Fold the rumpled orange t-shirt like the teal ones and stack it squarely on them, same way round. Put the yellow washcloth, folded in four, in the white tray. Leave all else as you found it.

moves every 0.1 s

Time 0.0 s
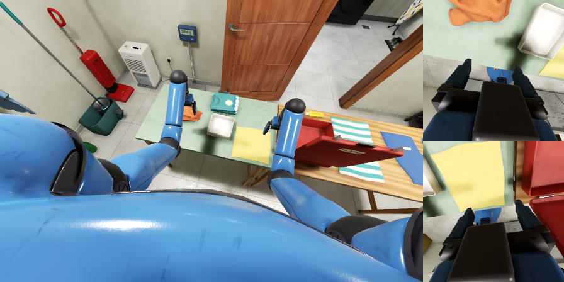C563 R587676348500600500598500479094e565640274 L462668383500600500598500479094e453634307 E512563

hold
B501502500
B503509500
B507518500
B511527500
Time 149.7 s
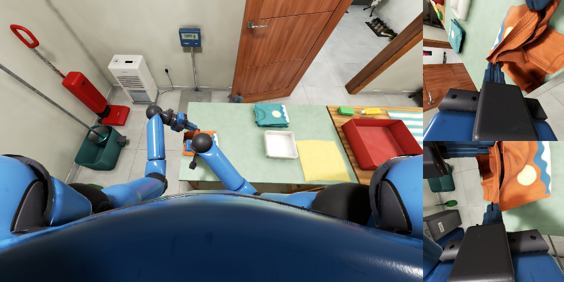C564 R474669323474592531597526504002e541649254 L476671354576565506439574471004e441646273 E500563

R485519500495500497500 L486518501497498497500
R486520503496500496500 L487519504497498498500
R486521506497500496500 L487520506497498498500
R486522508497500495500 L487521508497498498500
R488523509497500495500 L488521510497498498500
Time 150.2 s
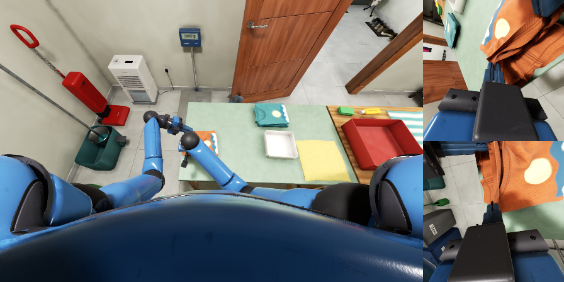C564 R466680326482595525598518502002e534647260 L470681357579562505443575465004e438645276 E500563

R489522510497501495500 L489520511498498498500
R490520510497501496500 L491518510498499498500
R491516509497500497500 L493515509498499498500
R494512507498500498500 L495510507
R497507504499500498500 L497507505499499500500
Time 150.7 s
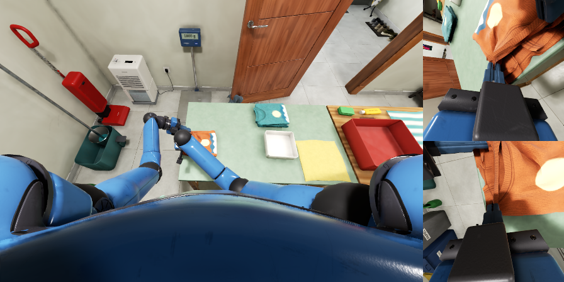C564 R461691331489598519599511500002e527644266 L465690362581559504447575461004e435641283 E500563

R499503502 L498503502
hold
hold
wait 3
R500500499
hold
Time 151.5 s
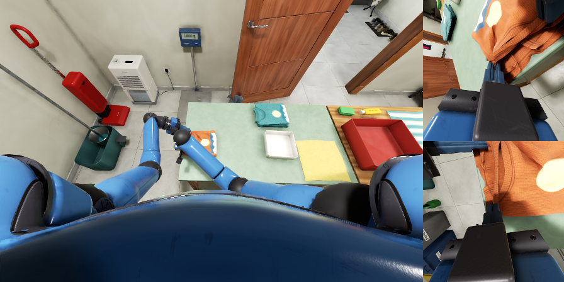C564 R461691331490598519599510500002e526644267 L465691362581559504447575460004e435641284 E500563

hold
hold
R500502499 L501501502
R500503499 L501501504
R500504499 L501501504
R499504498500500500511 L501501504500500500510
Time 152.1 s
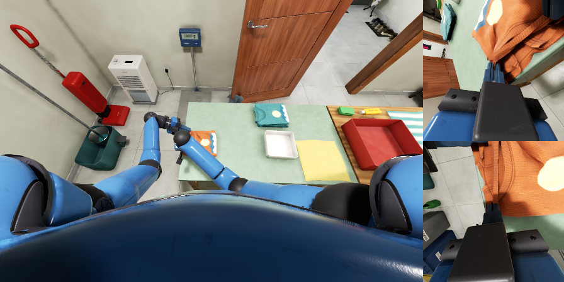C564 R461693331490598519599510500002e526644267 L465691364581559503447575460004e435640285 E500563

R498502498 L501500503500500500507
R496500499500500500524 L500499501500499500519
R494500500 L498499500
R493500501500500500506 L497498499
R492498501500499501500 L495497499
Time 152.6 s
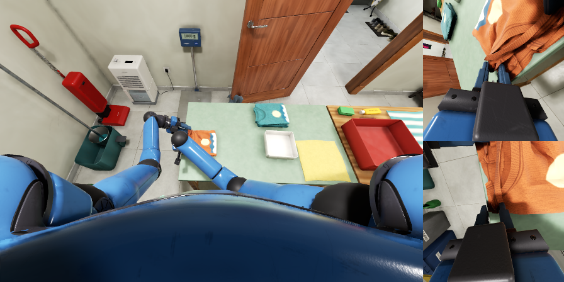C564 R458693331490598519599510501027e525643267 L464691364581559504447575460023e435640286 E500563

R491495500500498501500 L492498500
R491493499500498501500 L489498500
R491492499500498501500 L486497500
R491490500500497501503 L484496500
R492489500 L483496500500500500503
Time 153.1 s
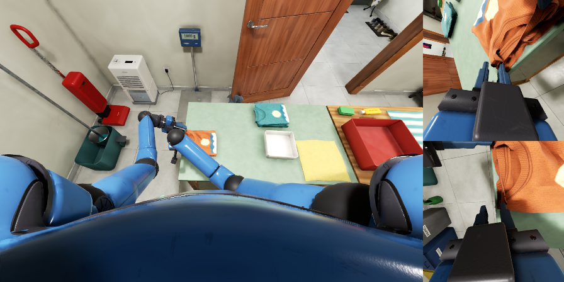C564 R453689331487597519599512505030e522642269 L457689364581559504447575460023e432639287 E500563

R494489500501498500500 L484496500
R497490500501497501500 L486496500500500500506
R502490501502493502500 L487495499498497502500
R507490502503489502504 L489494498496495504508
R514490503503488501500 L490494497496493505500
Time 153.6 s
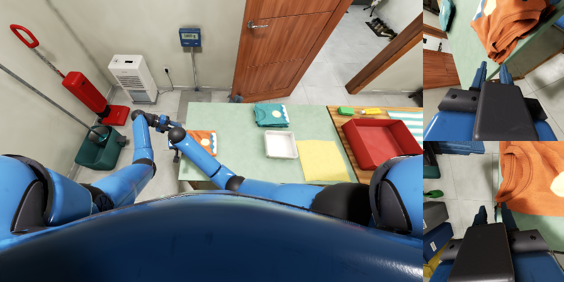C564 R454683331482596520597514518034e523642268 L449687364578562506447571454031e430639286 E500563

R519489504503488501500 L489493496495493505500
R524490505503488502500 L489492494495493504500
R526491507503487502504 L490491493495493504504
R527492508503487502500 L491492492495493505500
R527492508503488502500 L492493491495493505500
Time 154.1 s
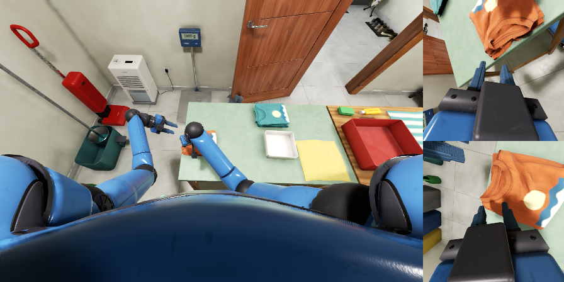C564 R467678335474594521589516542038e532646265 L444682360571570510448562441035e430642280 E500563

R524494508504488502500 L495494491495493504500
R521497508504488501503 L496496491495493504504
R518499508503487500500 L498497491495492504500
R516499510503486499500 L500498490495490504500
R515500512503485498500 L502499488494489503500
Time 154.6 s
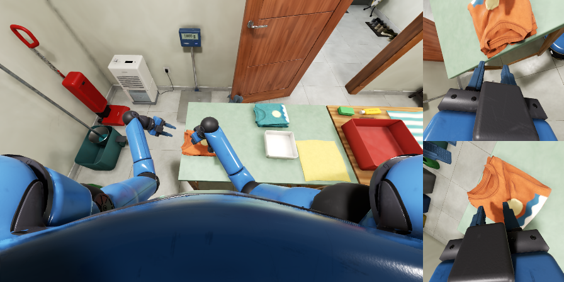C564 R478677340468593519575513564041e538647264 L442681355563576515455551427039e433645273 E500563

R515501513503485498500 L502499485493489503500
R515501515504484498500 L503499483493488504500
R515502516504483498503 L504499482493488504504
R515502517504483497500 L504499482493488504500
R515502517504484498504 L504499481493488504505
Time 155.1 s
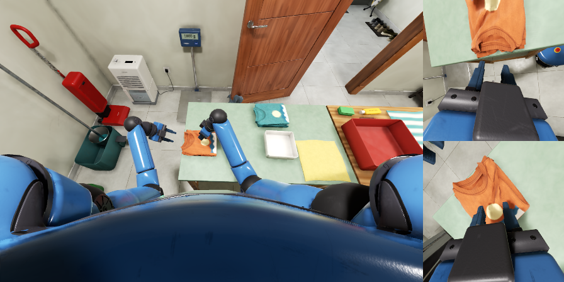C564 R487678349466593515551505586041e539646270 L444680345553583518471538412039e438649262 E500563

R514502518504484498500 L505499481493488504500
R513502518504484498500 L505499481493488504506
R512501517503485498500 L505500481494489504500
R511502515503486498500 L505500482494490503500
R510501514503487498500 L505500483494491503500
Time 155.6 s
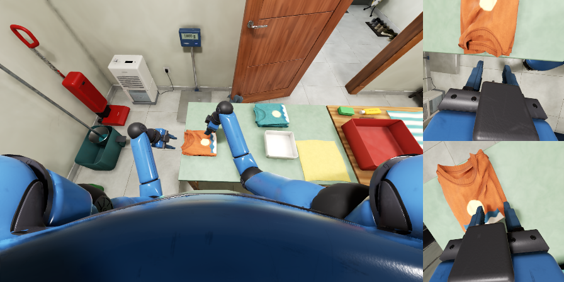C564 R493679357465593511527498596045e540643277 L446680336544588518488526404045e442650251 E500563

R509501513503489498503 L504500485495492503503
R508501511502491499500 L503500487496493502500
R506501509502492499504 L503499489497495502500
R504501507502494499500 L502499493498496501500
R502500504 L501500496
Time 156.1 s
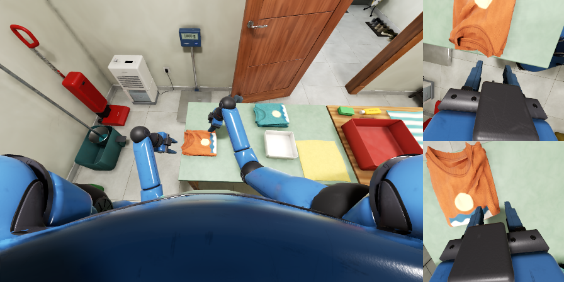C564 R497680363466594509509494599049e540641283 L448680329538591517499519402048e444650245 E500563

R501500502500499500500 L501500498499499500500
hold
hold
hold
R500499500
R500498500e500505501 L500499499e500505501
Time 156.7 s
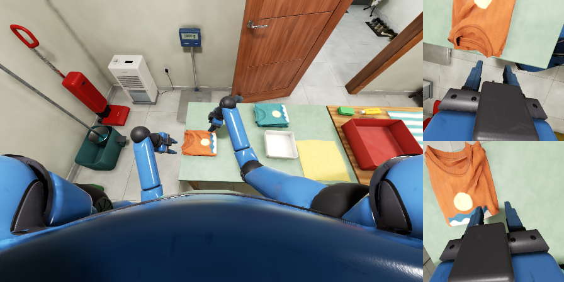C564 R497679364466594509509494599049e540640283 L448679329538591517499518402048e444650245 E500563

Re499510502 Le499511503
Re499513503 L500499500e499514505
Re499514503 Le498515507
R500500500e499514503 Le498515507
Re499512503 L500500500e499513506
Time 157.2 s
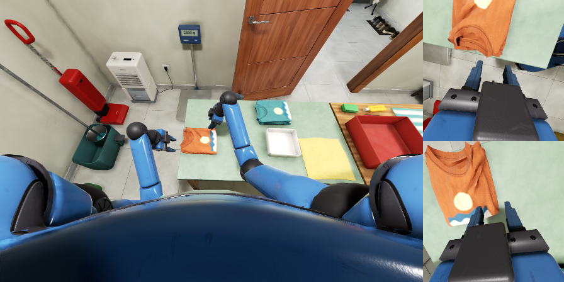C564 R497671363466593509509494599049e539639285 L448671329538591517499518402048e443650248 E500563

R500500500 Le499509504
hold
hold
hold
hold
R497501500 L502501500500500501500
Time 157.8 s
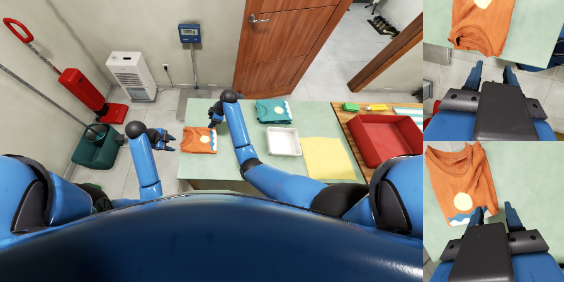C564 R497670364466594509509494599049e539639286 L448670329538591517499518402048e443650249 E500563

R492501500499499499500 L504502499
R486502500 L506503499500500502500
R481503500498499499500 L509504498500499502500
R477503501497498498500 L512504498500499503500
R473503501497498498500 L513505498500499503500
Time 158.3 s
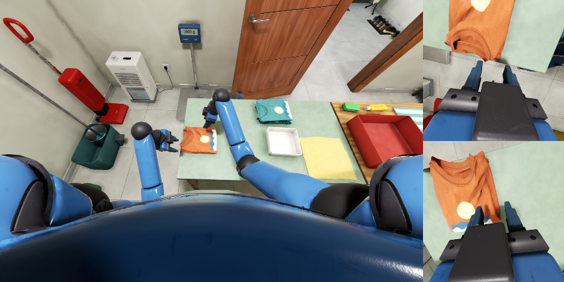C564 R488671364468594505506497600049e535637289 L452672328534593517500518402048e444650247 E500563

R471505501497498498500 L514506497500499503500
R470505501497498498500 L515506497500499504497
R471503501498498498500 L514505497499499504497
R473503501498497499500 L513505498500499503500
R475503501498498499500 L512505498500499502500
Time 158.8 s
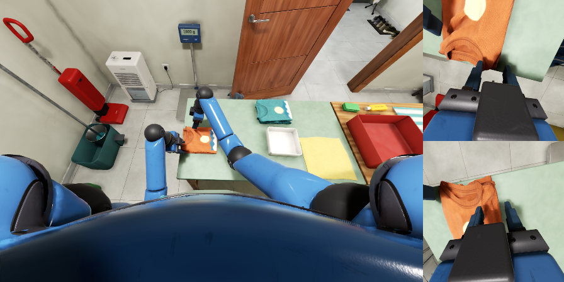C564 R473674365471596498502502600049e526630295 L460675327527595517500518402045e444650243 E500563

R479503500498499499500 L511504498500499502500
R485502500498499499500 L507503499500499502500
R491501500 L505501499
R496500501
hold
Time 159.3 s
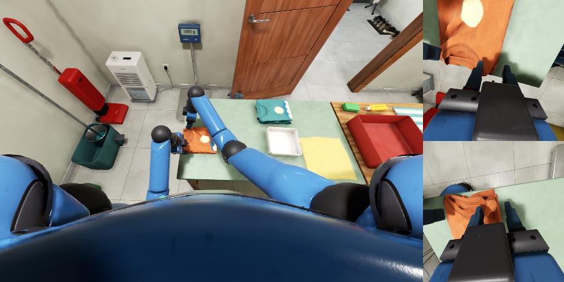C564 R465675365473596495500505600049e521625299 L464676326524595517501517402045e444650242 E500563

hold
R500502499 L500502500500500501500
R501505499499500499500 L500504500499500501500
R501508498 L500506499498500501500
R500509499499499499500 L500508500
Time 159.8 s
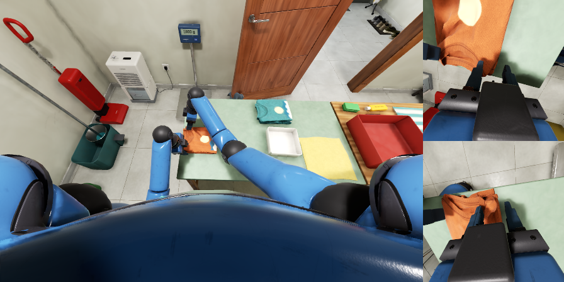C564 R465677365473596494500506600049e521625299 L464678326523596516501516401045e444650243 E500563

R500510499498499498500 L500510500499500502500
R499510500 L500511500498500503500
R498511501499500499500 L500512500498500502500
R498512502499500499500 L500512500498500502500
R498512502499500499500 L500511499498500502500
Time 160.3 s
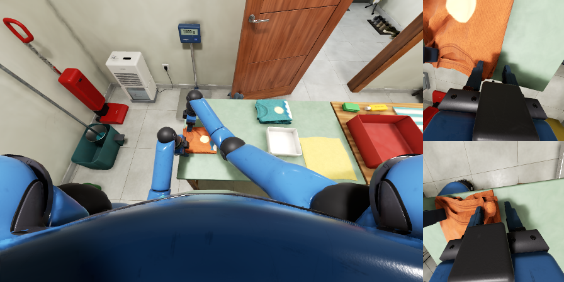C564 R465684365476597491500509600049e519622301 L464685326519597512500512401045e444650243 E500563

R498510501499500499500 L500508500498500502500
R498507501499500499500 L500506500
R499505500 L500504500
hold
R500501500
hold
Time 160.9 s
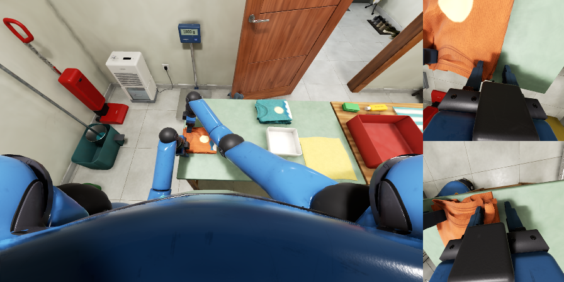C564 R464687365477597490500510599049e517620303 L464687326517598511500511401045e444650243 E500563

L500501500
hold
hold
R500501500 L500502500
R500502500500500500490 L500502500499500500492
R500502500 L500502500
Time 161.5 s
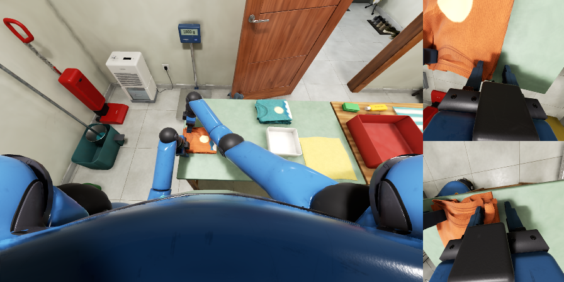C564 R464688366477597490500511599049e517619303 L464688327517598511500511401045e444650244 E500563

R499502499500500500482 L500502501500500500485
R499502498 L500502502
R500502498501500500487 L500502502499500500481
R500502498 L500502502
R500503497500500500490 L500503502499500500492
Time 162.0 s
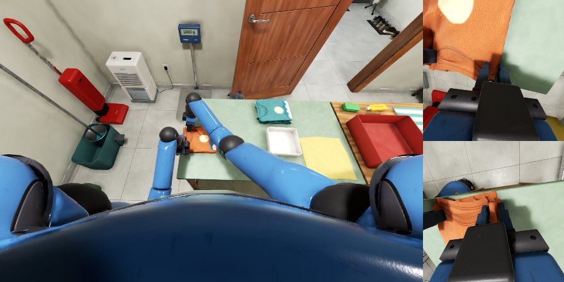C564 R464688364477597490500510599018e517621302 L464688328517598511500511401017e444651245 E500563

R500503497 L500503503
R501503498500500500492 L500503502499500500492
R501504497 L500503502
R500504498500500499495 L500503502
R500504498500500499495
